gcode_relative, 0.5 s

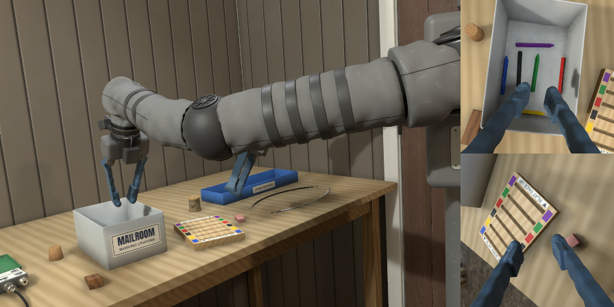R 600 -171 98, 28 48 -83, 16 -88 -45, 40. L 763 102 140, 31 -19 -93, -52 -85 0, 20. Camera 87 908 383, 43 -89 -15, -90 -42 -9

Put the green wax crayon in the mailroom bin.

T2 G91 G1 X-15.6 Y3.2 Z17.6
